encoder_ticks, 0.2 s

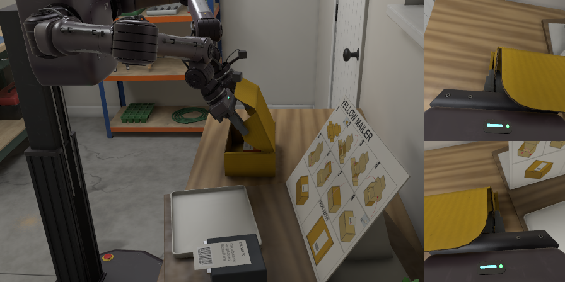R joints 94 32 -110 107 -62 -36 -16, 549 -98 150, 58 -1 -81, -4 -100 -2, 2. L joints 93 32 -108 107 -63 -37 -16, 549 100 150, 58 2 -81, 5 -100 2, 2. Torso joints 831. Base. Camera 640 -1331 728, -14 89 -44, 99 12 -5
3120,2407,797,3269,1343,1637,1867,2,3105,2414,815,3268,1331,1626,1867,2,831,0,0,2048

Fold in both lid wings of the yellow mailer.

3088,2402,678,3333,1523,1382,1838,0,3071,2404,696,3328,1504,1370,1848,0,831,0,0,2048
